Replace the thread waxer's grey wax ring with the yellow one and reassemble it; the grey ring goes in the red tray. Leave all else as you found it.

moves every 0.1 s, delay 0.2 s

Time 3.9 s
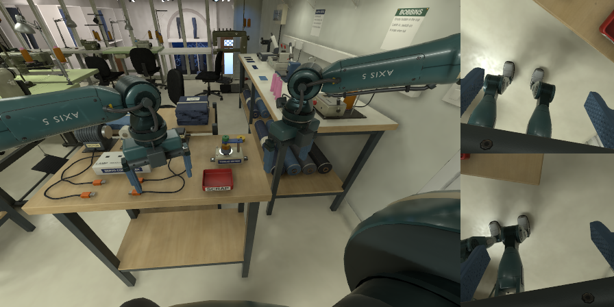C538 R534585346499600500590501543110e597510310 L456586331500600501590499544110e404530277 E475538

hold
B501499498
B504495493
B509489485
B513484477
B517479470
B521474464
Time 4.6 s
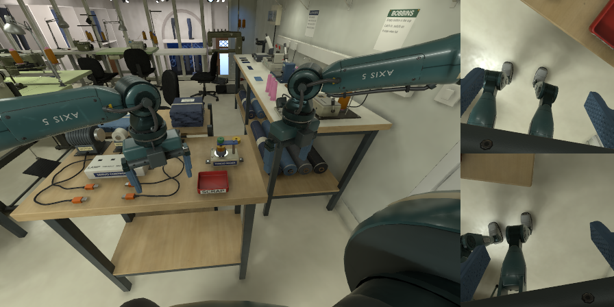C538 R534585346499600500590500543110e596510310 L456585331500600501590499544110e403530275 E475538

B524470459
B525468455
B527465452
B528463449
B529462447
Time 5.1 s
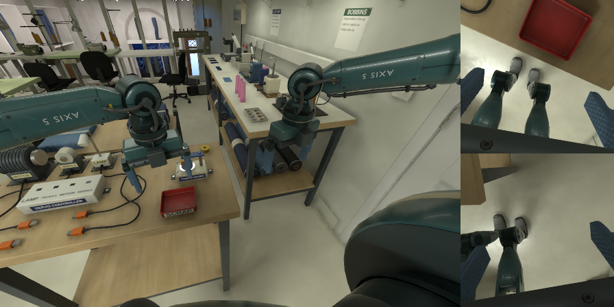C538 R534585346499600500590501543110e595510309 L456586331500600501590499544110e402530273 E475538

B529462447
B529463448
B527465450
B526467453
B524469458
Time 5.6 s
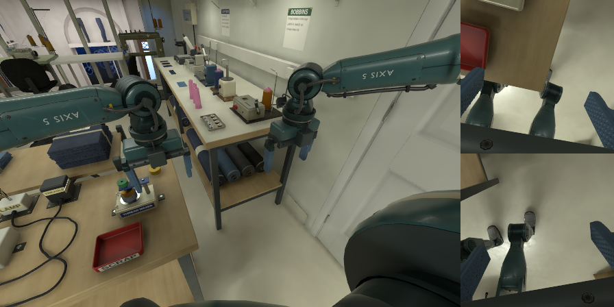C538 R534585346499600500590501543110e594510309 L456586331500600501590499544110e402530273 E475538

B521473463
B518478468
B514483475
B510488483
B506493490
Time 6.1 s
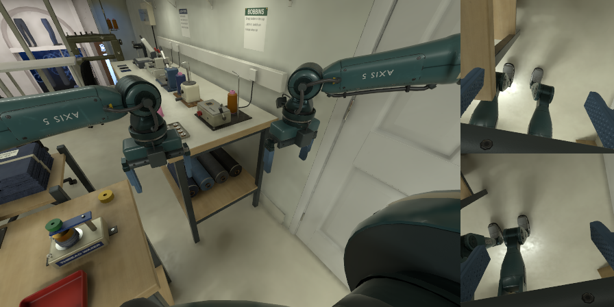C538 R534585346499600500590501543110e597510309 L456586331500600501590500544110e404530277 E475538

hold
hold
hold
hold
hold
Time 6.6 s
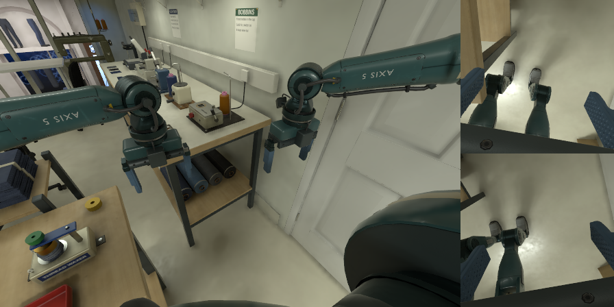C538 R534585346499600500590501543110e597510310 L456585331500600501590499544110e404530277 E475538

E505500
E523499
E552498
E585496
E615495
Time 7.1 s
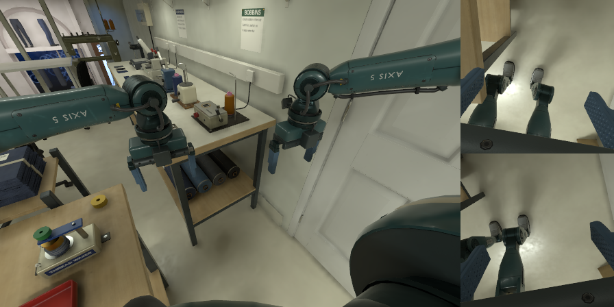C538 R539585344499600500592501539110e601510305 L461586333500600501592499539110e406530281 E478538

E637494
E647494
E645494
E630494
E605495
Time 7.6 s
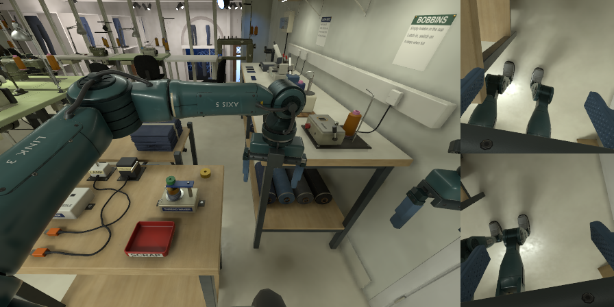C536 R599586295499600501597501475110e624511227 L530586334501600500597499475110e455531326 E515536

E571497
hold
hold
hold
hold
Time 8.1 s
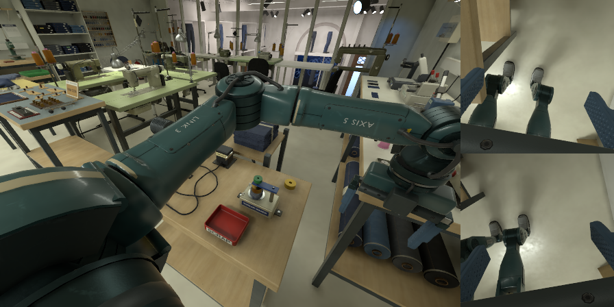C535 R617586243500600501575501434110e608511170 L573586308501600500576499434110e502531335 E542535

hold
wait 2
L493501506500501501460
L485502514500502501460
L474503525500503501460
L464503534500504500460
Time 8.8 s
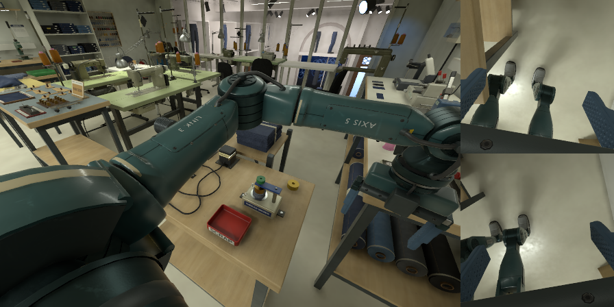C535 R617586242500600501575501434110e608511170 L571587310500600500575500433101e502531336 E542535

L458504540500505500460
L457505541500505500464
L457505541500505501500
L457504541500505501500
L457504541500505500500e452503508
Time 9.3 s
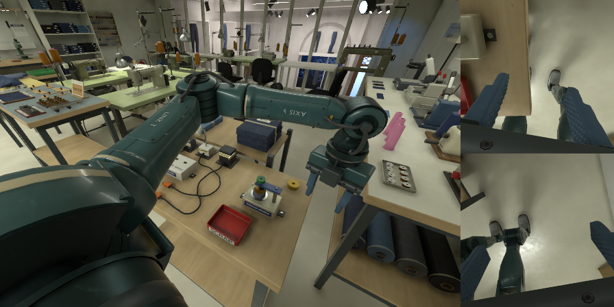C535 R617586242500600501575501434110e608511170 L551589329501600500569500427056e481533346 E542535

L457505541499505500500e452504505
L457504540500505501500e456505502
L460504537500505501500e461505499
L470504527500504500500e473505498
L482502518500502500500e483502498
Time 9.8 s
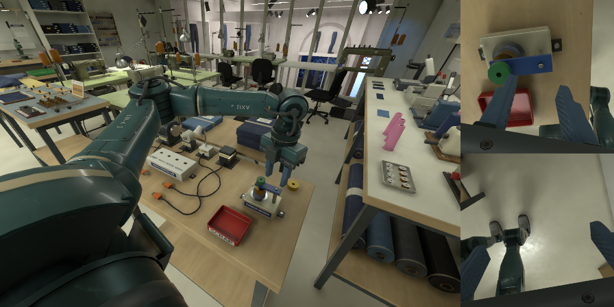C535 R617587242500600501575501434110e608511170 L527592351500600500561500421043e455537350 E542535

L492500509
hold
L500500500
hold
L500501499500499500493
L502506498500494500500
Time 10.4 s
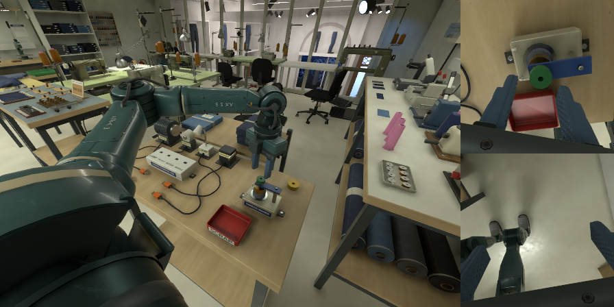C535 R617586242500600501575501434110e608511170 L520592357500600500559500419043e446537349 E542535

L503511498500489500500
L502517498500490500500
L501520499
L500515500
L500508500500499500464
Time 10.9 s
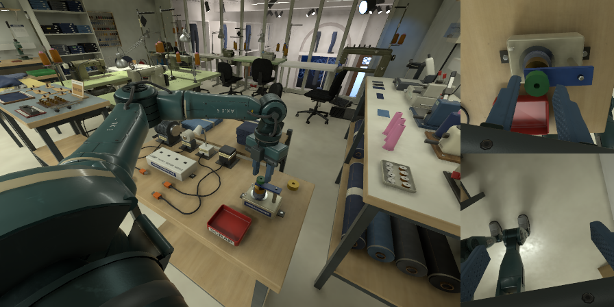C535 R617586242500600501575501434110e608511170 L521598357500600500569500427036e446539350 E542535

hold
hold
hold
L501500499500497500500
L501500499501476500500
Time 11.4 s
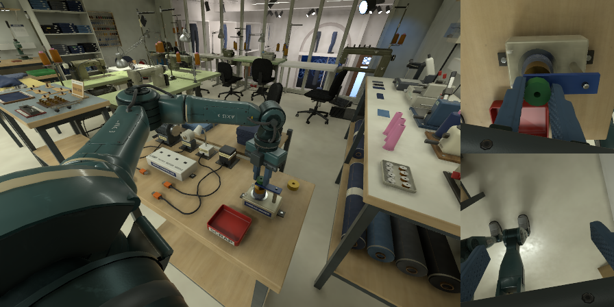C535 R617586242500600501575501434110e608511170 L521601357500600500570500428026e447540350 E542535

L501499499501454500500
L500499499501444500500e502498500
L500499499501441500500
L501499499501441501500
L501499499500442500500e502497500
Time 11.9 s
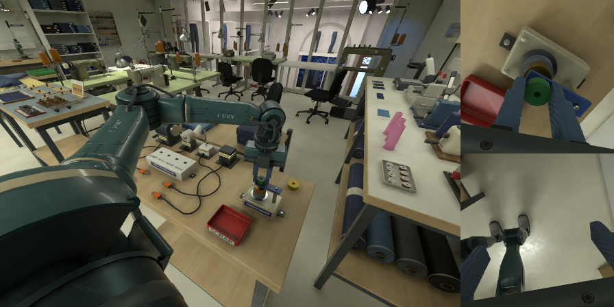C535 R617586242500600501575501434110e608511170 L521601357500600500599500487026e446540350 E542535

L501498499500442500500
L501498499501441500500
L501498499501441500500
L501498499501442500500e501498500
L501498499501442500500
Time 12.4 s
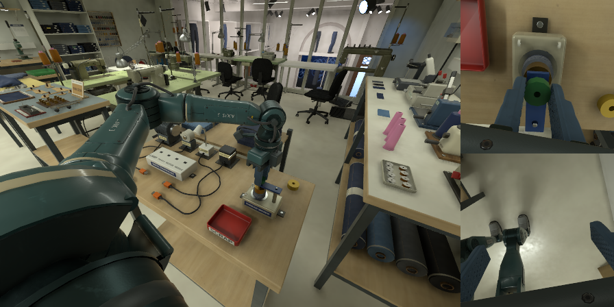C535 R617586242500600501575501434110e608511170 L521601357500600500557500582026e447539350 E542535

L501498499501442500500
L501498499501442500500e501497500
L501498500501442500500
L501498500501442500500
L500498500501441501500e502497500
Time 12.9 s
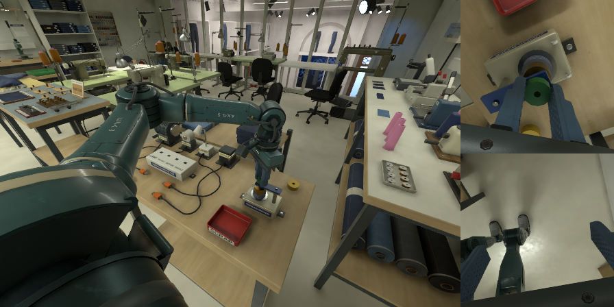C535 R617586242500600501575501434110e608511170 L521601357500600499445501583026e447539350 E542535

L500498499502442501500
L501498499502442501500
L501498499501441501500
L501497499500441500500e503496500
L501497499500442500500
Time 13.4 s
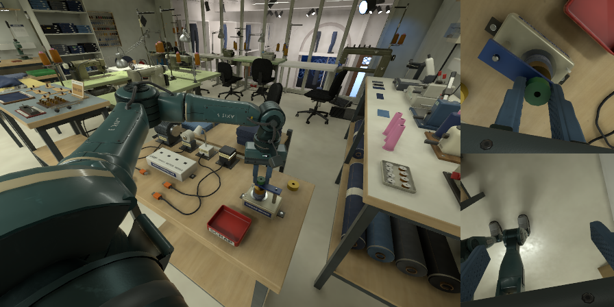C535 R617587242500600501575501434110e608511170 L521601357500600500400500500026e447539350 E542535

L501497499501441500500
L501497499501441501500
L501497499500446500500e501494499
L501497500500466500500
hold
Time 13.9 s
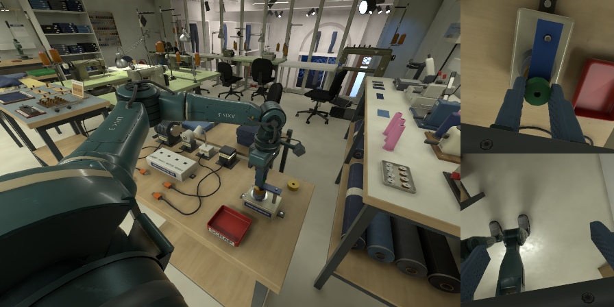C535 R617586242500600501575501434110e608511170 L521601356500600500462500408026e447537349 E542535

hold
L501497500500500499500
hold
L501497500500500500510
hold
hold
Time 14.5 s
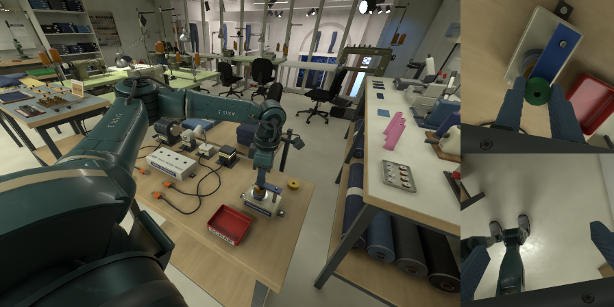C535 R617586242500600501575501434110e608511170 L521600357500600500472500404026e447536349 E542535

L499501499500500500500
L499501500500504500500
L499501500500524500500
L499501500499546500500
L499501500499556500500
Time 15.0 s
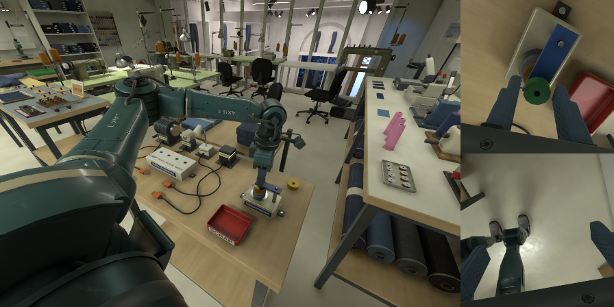C535 R617586242500600501575501434110e608511170 L521600357500600500466500406036e447536350 E542535

L500501500499558500500
L500500499499558500500
L500500500499559500500e500499500
L500500500499559499500
L500500500499558499500
